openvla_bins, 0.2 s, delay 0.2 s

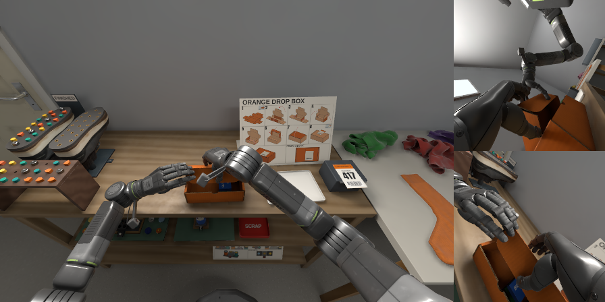R -50 72 622, -13 57 81, -52 -73 44, 63, tips 16 8 124, 21 85 126, 4 85 125, -12 86 122, -28 87 109. L -140 103 606, 84 -8 54, -46 42 78, 79, tips 12 -4 126, 21 -98 125, 4 -98 125, -12 -98 122, -28 -99 105. Base. Head 0 42. Camera 1409, 0 -73 -69

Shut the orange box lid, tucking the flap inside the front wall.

129 140 125 122 130 126 134 128 128 128 128 128 128 128 128 128 128 128 128 128 128 128 128 128 128 128 128 128 255 130 128 128 128 128 128 128 128 128 128 128 128 128 128 128 128 128 128 128 128
